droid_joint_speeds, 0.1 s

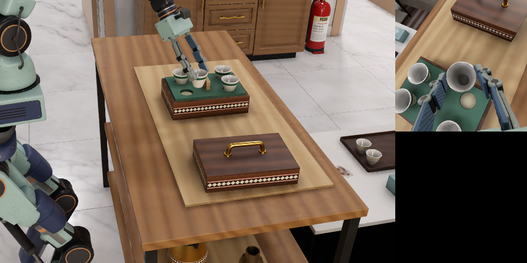R joints -22 30 -11 110 -50 38 109, 569 -35 174, 33 -49 -81, -83 -56 0, 55. Torso joints 350. Base. Camera -19 -1404 897, 34 77 -54, 93 -38 4

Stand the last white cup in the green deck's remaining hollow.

[-0.26, 0.12, 0.03, 0.08, 0.05, 0.08, 0.40, 0.64, 0.000, 0.000, 0.000, 0.00]
